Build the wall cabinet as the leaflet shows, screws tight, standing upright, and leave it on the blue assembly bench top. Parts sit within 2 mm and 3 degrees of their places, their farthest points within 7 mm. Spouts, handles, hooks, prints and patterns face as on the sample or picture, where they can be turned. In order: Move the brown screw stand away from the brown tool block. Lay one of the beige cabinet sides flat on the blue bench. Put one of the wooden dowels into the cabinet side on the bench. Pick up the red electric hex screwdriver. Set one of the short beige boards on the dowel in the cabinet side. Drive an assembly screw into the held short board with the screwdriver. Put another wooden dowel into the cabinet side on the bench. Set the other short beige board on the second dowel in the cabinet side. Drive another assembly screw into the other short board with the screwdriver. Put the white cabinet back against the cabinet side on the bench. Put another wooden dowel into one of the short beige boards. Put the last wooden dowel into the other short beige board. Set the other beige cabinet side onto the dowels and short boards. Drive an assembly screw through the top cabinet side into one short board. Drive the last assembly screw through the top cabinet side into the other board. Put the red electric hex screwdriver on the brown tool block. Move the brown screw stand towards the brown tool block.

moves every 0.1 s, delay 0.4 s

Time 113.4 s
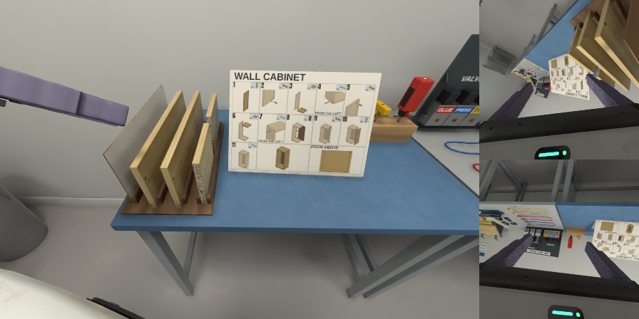C542 R633529228527554579405504529128e571466230 L456537313578554532442544569128e372564266

hold
R500497500 L500497500
R500491500e500491500 L500491500e500491500
R500483500e500482500 L500482500e500483500
R500477500e499478500 L500476500e500477501
R500475500e499479500 L500476500e499475501
R500477500e499480500 L500478500e499477500
R500480500e500481500 L500480500e500480500
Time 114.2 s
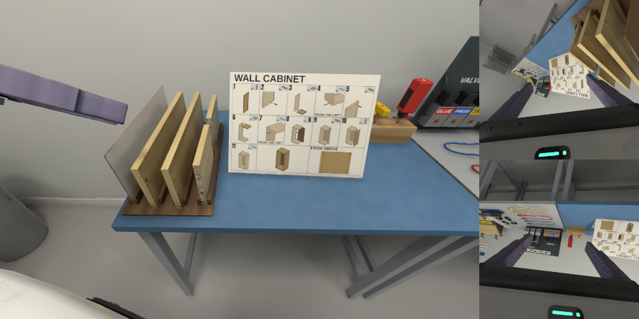C542 R633529228527554579405504529128e571468229 L456537313578554532442544569128e372565266

R500483500e501481500 L500482500e501483500
R500489500e503482499 L500489500e502489498
hold
hold
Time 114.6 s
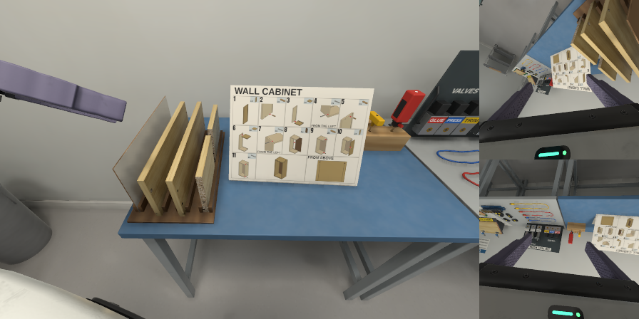C542 R633527228527554579405504529128e570467230 L456535313578554532442544569128e372563266

hold
hold
L500499500
R503501496499500500460
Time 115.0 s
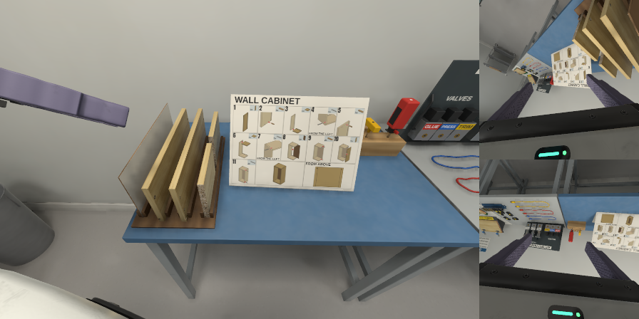C542 R633530228527554579405504529128e571466230 L456538313578554532442544569128e372564266

R508504488495501499460
R515508476491502499460
R524513462485503498466
R531517450481503498500
R532518445479503498500
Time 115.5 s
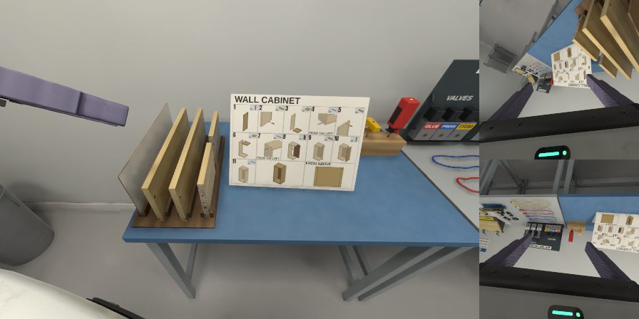C542 R634529227527555579405504529128e572466229 L456537313578554532442544569128e372564266

R531519443477503499500
R529519442477502501500
R526519441477502502500
R523520439476501504500
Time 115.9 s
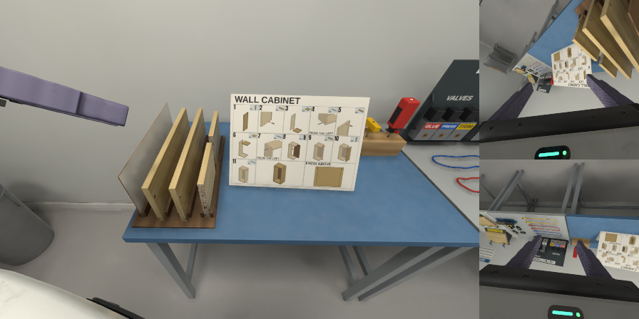C542 R644535212531569565406513531084e580468226 L456537313578554532442544569128e372564266

R521520438476501506500
R519519437476500506500
R516519436475499508500
R512519435475498510500
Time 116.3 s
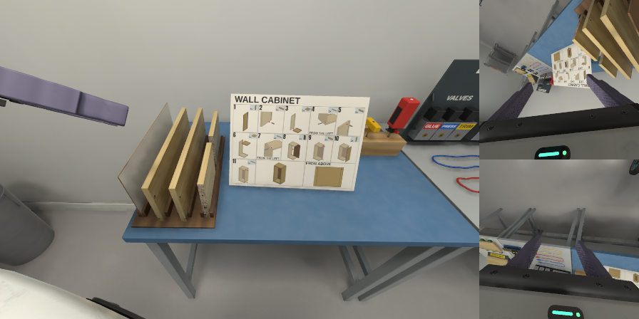C542 R656543186531587537406522527084e594473223 L456537313578554532442544569128e372564266

R508519436475496512500
R504518438476494514500
R501515448479495513500
R500510463485496509500
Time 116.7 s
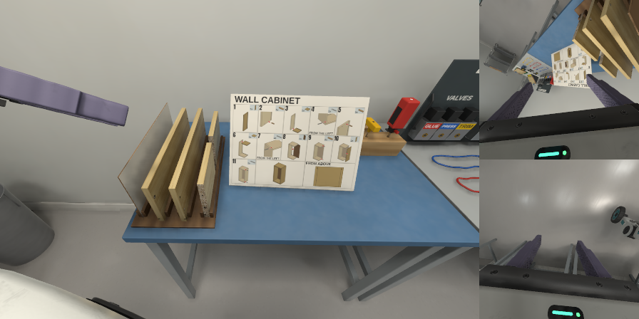C542 R664551158521598503404520518084e609483218 L456537313578554532442544569128e372564266

R499505479491497505500
R499501492
hold
hold
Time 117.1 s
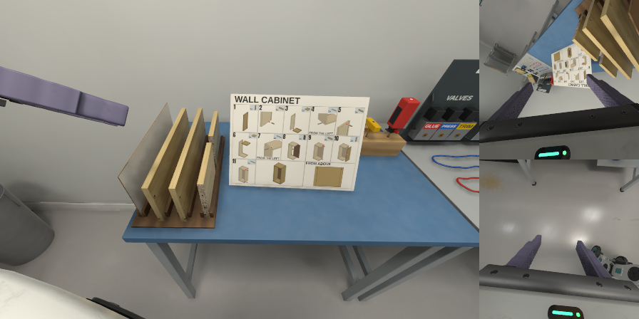C542 R666559132502596470400504507084e621496213 L456537313578554532442544569128e372564266

hold
B500500496
B500500482
R500501499 B500500465
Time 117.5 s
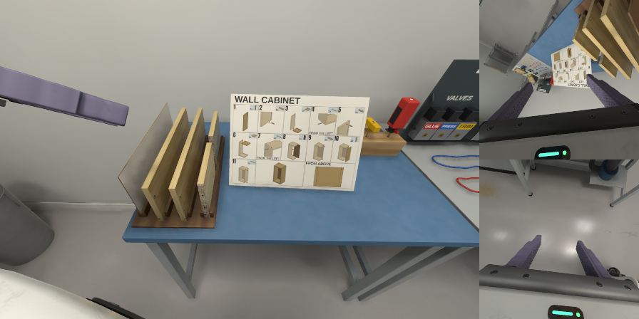C542 R666560126499593463400500504084e623499212 L456537313578554532442544569128e372564266

L501500500 B500500453
R500501499 B500500452
B500500461
B500500479
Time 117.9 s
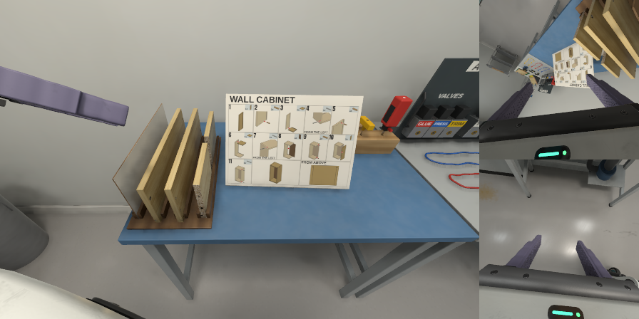C542 R666560127499593463400500504084e623499214 L456537313578554532442544569128e371564264

R500499501 B505500495
L499500500 B517500502
R501499503 B531500502
B544500500
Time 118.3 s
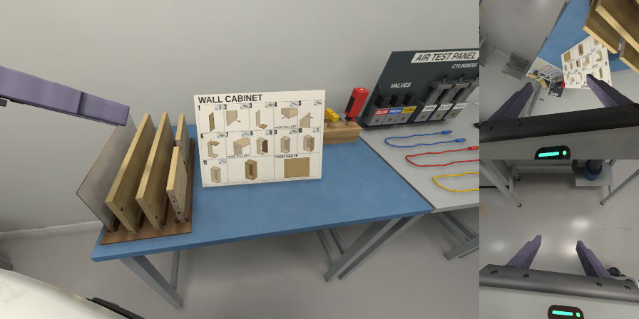C542 R666561126499593463400500504084e623499213 L457537313578554532442544569128e372564265

B553500500
B557500500
B557500500
B554500499
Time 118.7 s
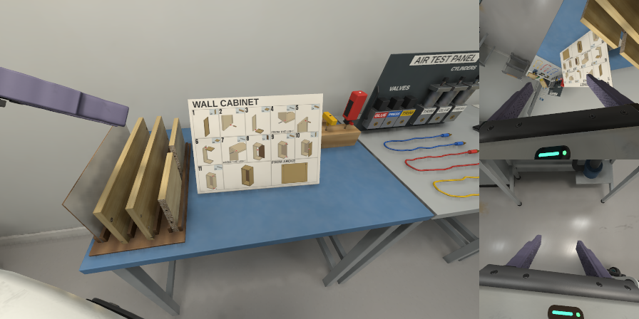C542 R666561127499593463400500504084e622499210 L456537313578554532442543569128e371564264

B547500499
B535500500
B521500500
B508500501
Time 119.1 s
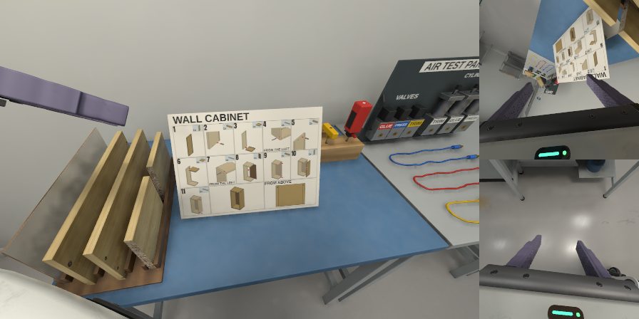C543 R666560127499593463400500504084e622499209 L456537313578554532442544569128e371564263

B500500504
B498500509
B499500516
B500500523
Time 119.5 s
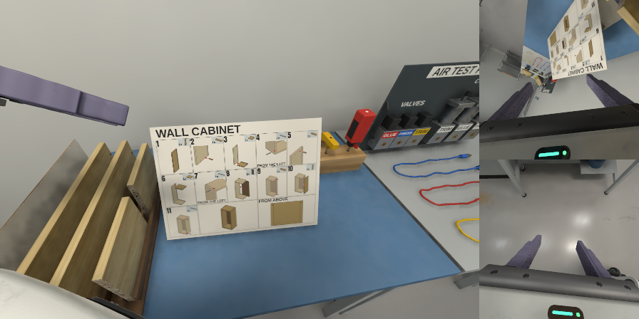C543 R666560127499593463400500504084e622499211 L456537313578554532442544569128e372564265

B501500529
R500500501 B501500534
L499500500 B501500540
B500500546
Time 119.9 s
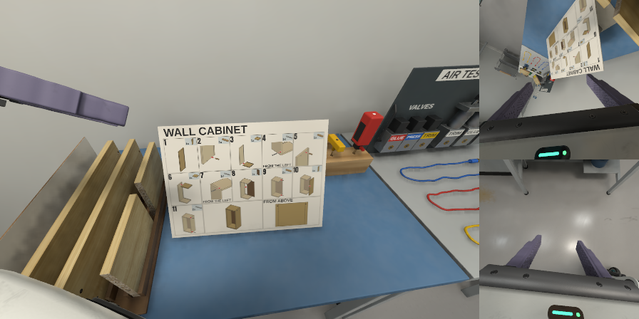C542 R666560127499593463400500504084e623499211 L456537313578554532442544569128e373564267

B500500551
R500500500 B500500556
B500500561
R501500501 L500500500 B500500565
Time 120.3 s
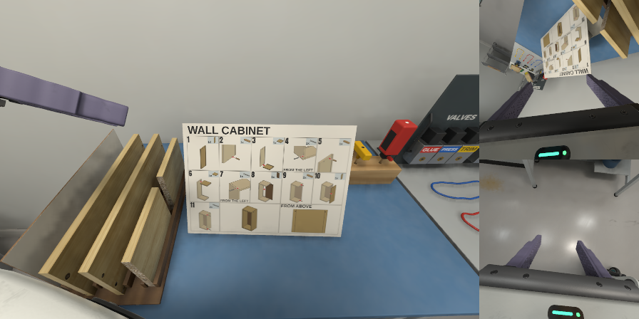C542 R666561127499593463400500504084e623499210 L456537313578554532442544569128e373564268

B500500568
B500500572
B500500575
B500500578
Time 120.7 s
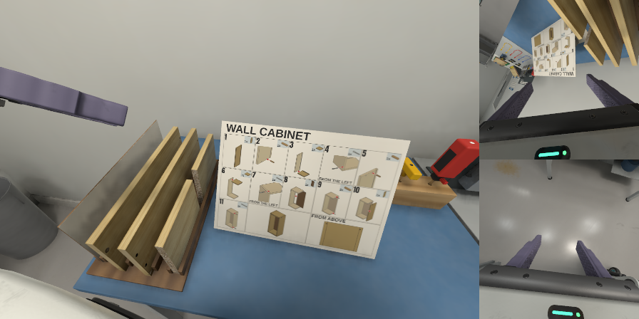C542 R666561127499593463400500504084e623499209 L456537313578554532442544569128e373564269

B500500579
B500500581
B500500582
R500500501 B500500583
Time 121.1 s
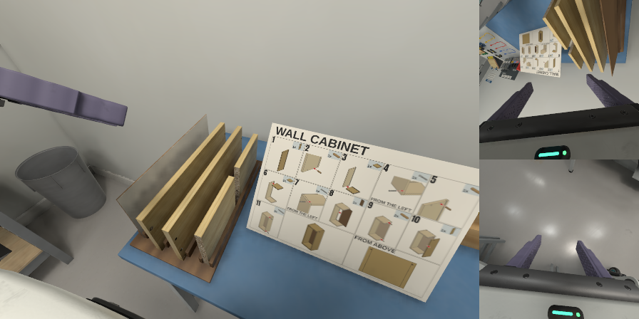C542 R667560127499593463400500504084e623500209 L456537313578554532442544569128e374565269

B500500583
B500500582
B500500581
B500500580
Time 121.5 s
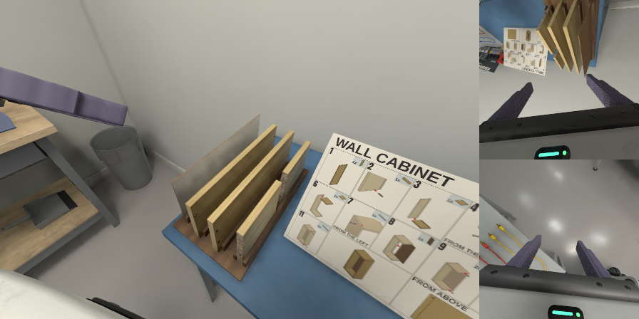C542 R667561127498593463400500504084e623500208 L456537313578554532442544569128e374565270

B500500578
B500500576
R500500499 B500500573
B500500570
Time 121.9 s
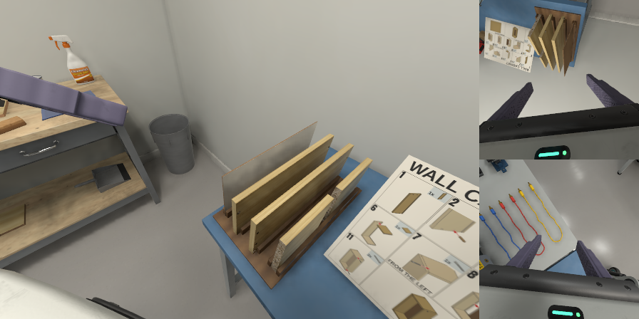C542 R667560127498593463400500504084e623500209 L456537313578554532442544569128e374565270

B500500566
B500500562
B500500557
B500500553
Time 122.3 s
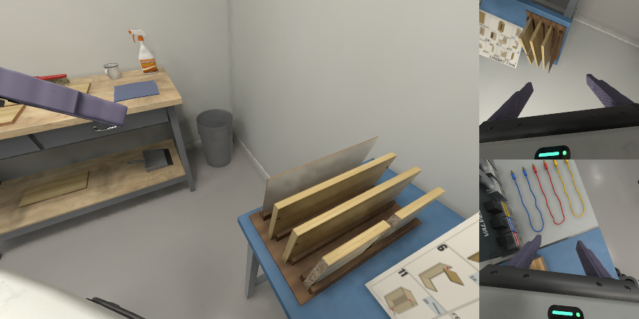C542 R667560127498593463400500504084e623500209 L456537313578554532442544569128e374565269

B500500548
R500500499 B500500542
B500500536
B500500531
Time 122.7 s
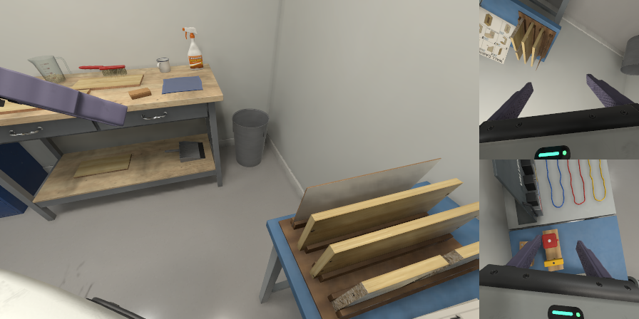C542 R667560127499593463400500504084e623500210 L456537313578554532442544569128e373565268

R499500500 B500500525
R499500499 L501500500 B500500518
B500500512
L501500500
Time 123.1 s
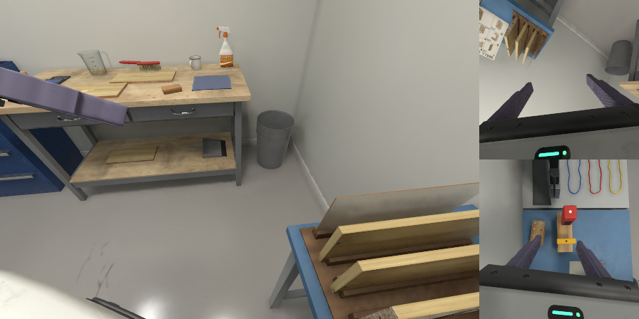C542 R667560127499593463400500504084e623500211 L456537313578554532442544569128e373565267

hold
hold
hold
R501503496496500502500
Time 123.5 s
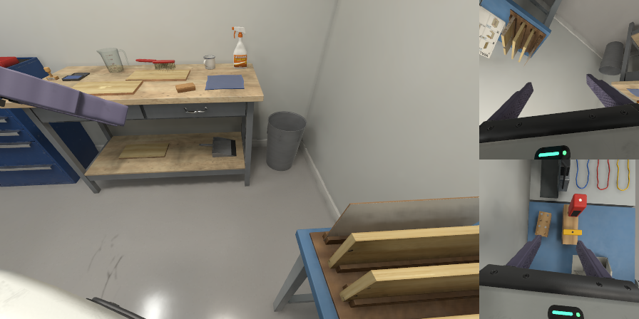C542 R666560127499593463400500504084e623499212 L456537313578554532442544569128e372564266

R504507492491500504500
R508513486485501507500
R511518480482501510500
R516525475485501508500
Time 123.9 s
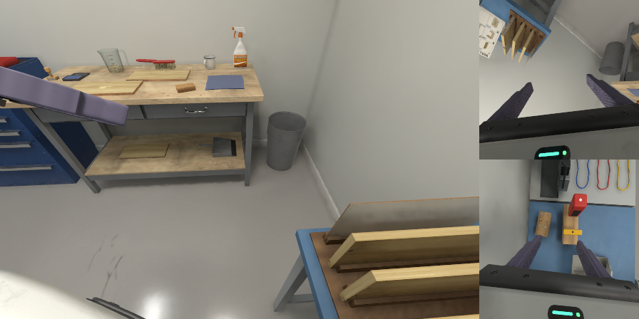C542 R666561126498593462400500504084e623499212 L456537313578554532442544569128e372564266

R519531473491501504500
R521537473499501499500
R522541475506501496500
R520541480512501493500
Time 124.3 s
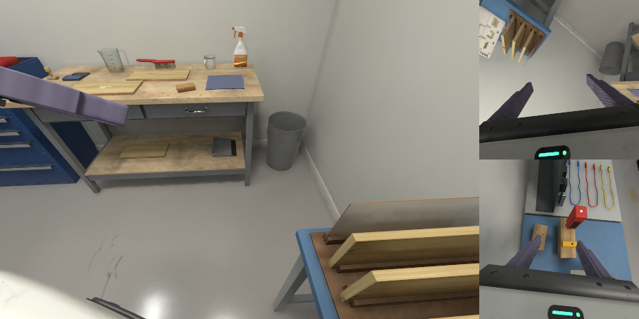C542 R670567119487581443401489506084e628511214 L456537313578554532442544569128e372564266

R518539485516500490500
R515540491516500491500
R510543495512499494500
R506536498507499496500
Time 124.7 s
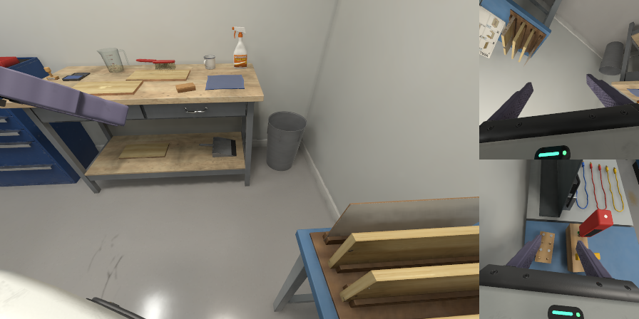C542 R679584108487582444401490509084e632524198 L456537313578554532442544569128e372564266

R504517499503500497500
hold
hold
hold
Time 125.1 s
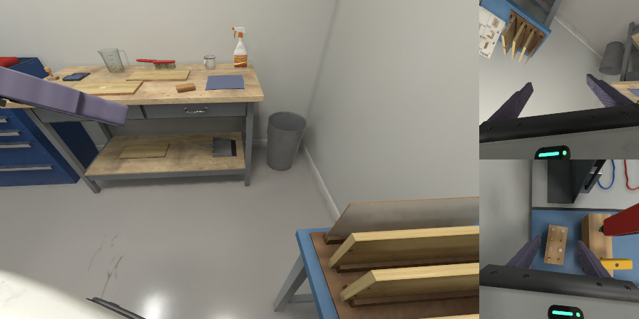C542 R684602104495592462400498508084e629536178 L456537313578554532442544569128e372564266

R500505500497500500500
R500512500493500501500
R500518502492500501500
R500522502493500501500
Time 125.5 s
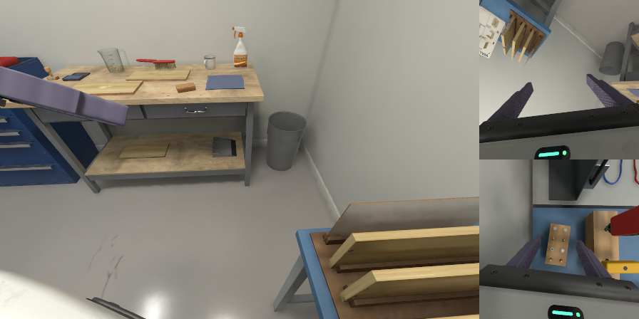C542 R685604104497593463400500508084e628538176 L456537313578554532442544569128e372564266

R500523502496500501500
R500523500498500500500
R500521499
R500517500500500500460
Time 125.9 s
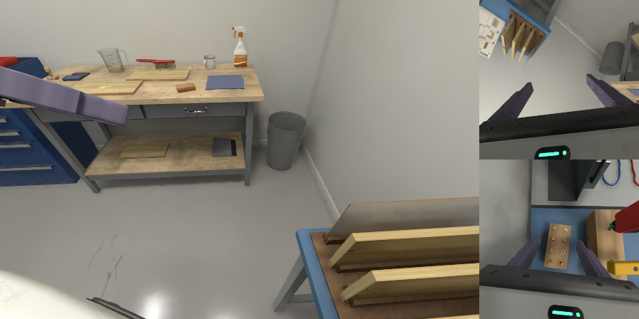C542 R685610104496589455400500509084e630535180 L456537313578554532442544569128e372564266

R500510500500500500460
R500503501500500500460
hold
hold
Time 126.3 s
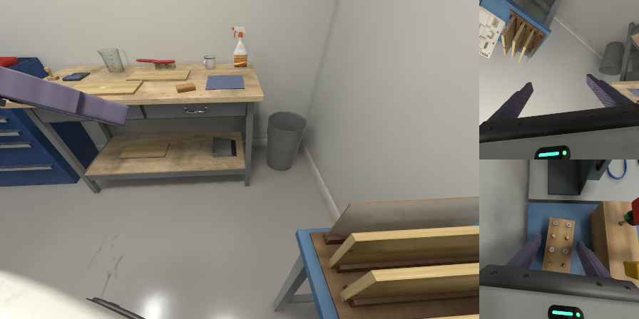C542 R685620104496588452400500508084e629538179 L456537313578554532442544569128e372564266

R500500500500500500460
R500498500500500500490
R500490499500500500490
R500478499500500500490
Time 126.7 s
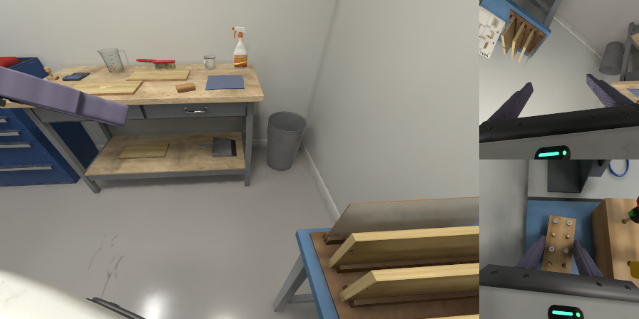C542 R685621104496587452400500509059e629539178 L456537313578554532442544569128e372564266

R498464500
R494452501500501500500
R490444500500502500500e503474522
R487440500499503500500
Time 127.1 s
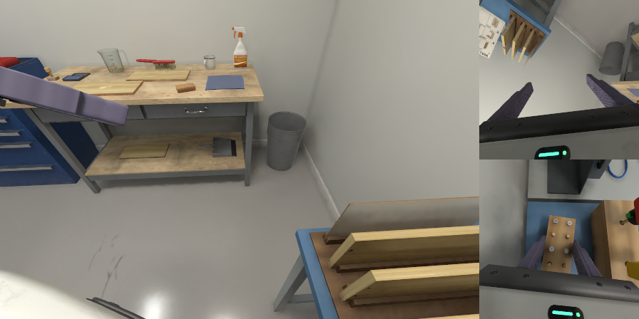C542 R685619104496588452400500509059e629538179 L456537313578554532442543569128e372564266

R485438499499503501500
R484437500500503501500
R484437499500503501500
R483439499499503500500
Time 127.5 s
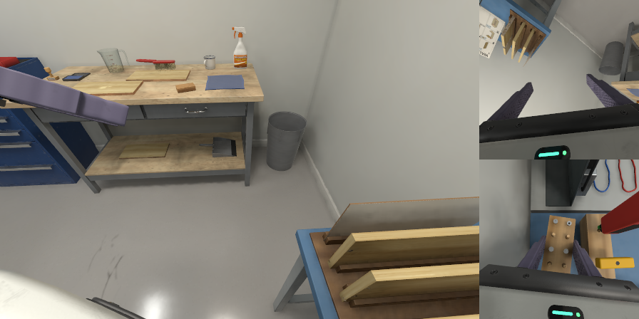C542 R682597104495588453401500510059e631528186 L456537313578554532442543569128e372564266

R475447499499505500500
R466457499499507501500
R455473498499509501500
R447490499499510501500
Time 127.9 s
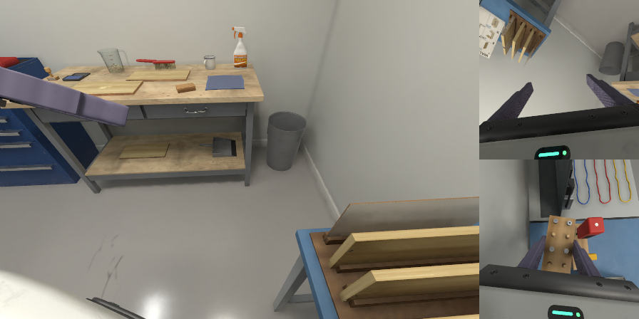C542 R675570104493588453401500514059e629517191 L456537313578554532442543569128e372564266

R450508500499510501500
R460519500500508501500
R478516500500504501500
R493505500
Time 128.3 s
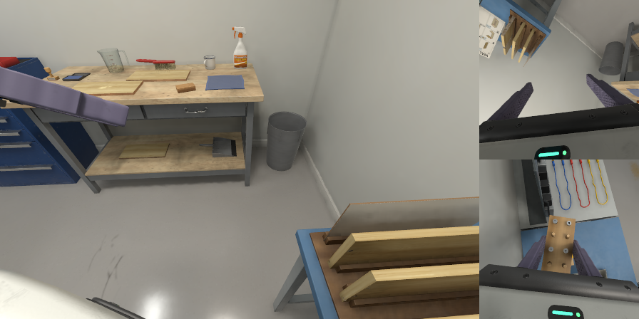C542 R658555104488588454403500526059e627507196 L456537313578554532442543569128e372564266

hold
hold
B500500499
B498500493
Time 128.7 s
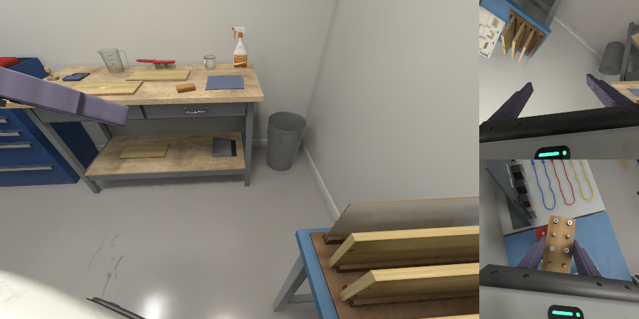C542 R644560104483588455406500534059e626506204 L456537313578554532442543569128e372564266

B495500481
R499500499500501500500 B492500467
R499500498 B488500455
L501500500 B486501445
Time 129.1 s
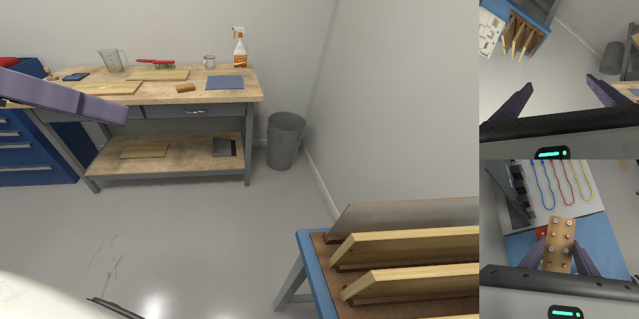C542 R644560104483588455406500534059e626506204 L456537313578554532442544569128e372564266

R499499499 B484501436
B482501430
R499499499 L500500500 B481501428
B482502428
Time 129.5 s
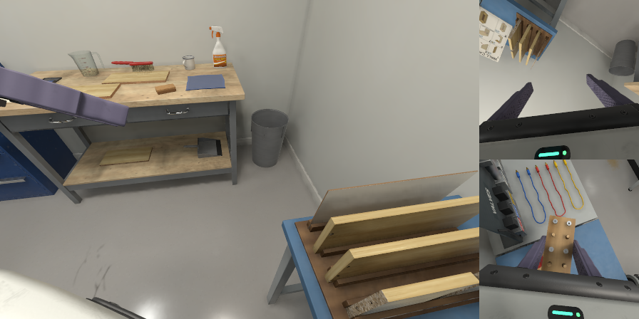C543 R644560103483588455406499535059e627506207 L456537313578554532442544569128e371564264

B482502430
B483501434
B485500441
R501499501 B488500451
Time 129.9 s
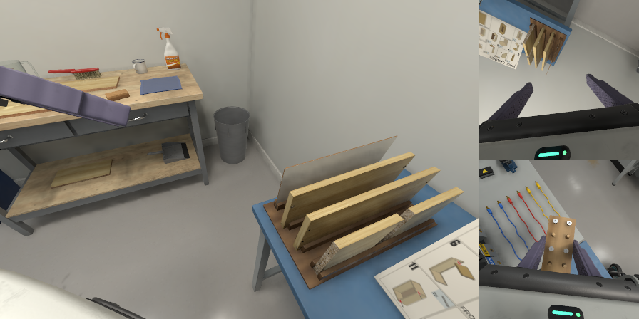C542 R643561103483588455406499535059e627506208 L457537313578554532442544569128e371564264

B491501463
B494501476
R500498502 L498500501 B498500489
R501499502 L498500500
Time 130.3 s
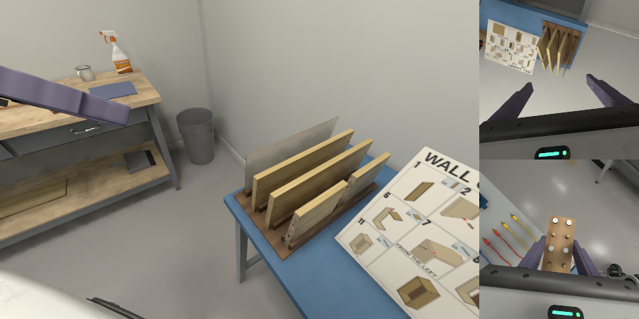C542 R643561103483588455406500535059e627506206 L457537313578554532442543569128e371564264

hold
R500498501
hold
R500499500 L500500500
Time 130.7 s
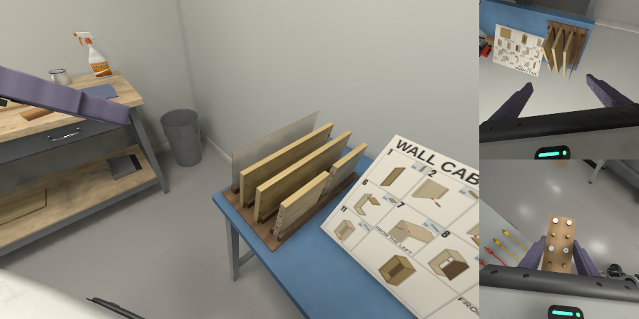C542 R644560104483588455406500535059e626506203 L457537313578554532442543569128e372564266

hold
hold
hold
R499503508500499500500
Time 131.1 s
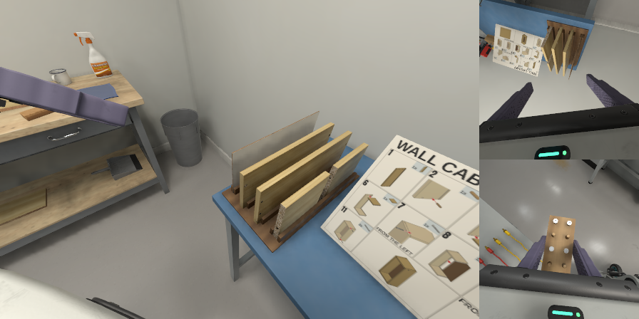C542 R644560104483588455406500535059e626506203 L456537313578554532442544569128e372564266

R498509519500497500500
R498516533500494500500
R497522545501492500500
R496526552501491500500
R495528554501490500500
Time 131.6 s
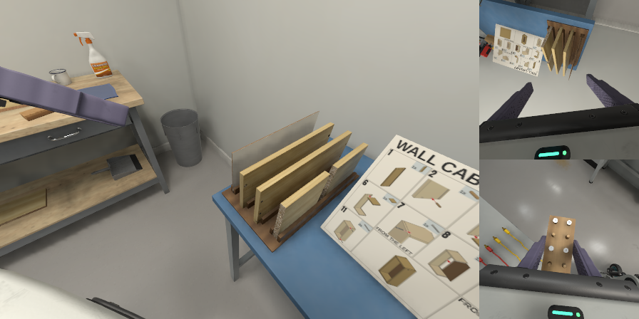C542 R644562106484588455406500534059e626506205 L456537313578554532442543569128e372564266

R495528554501490500500
R495528554501491500500
R495528554501491501500e477501540
R496528554501490501500e475503538
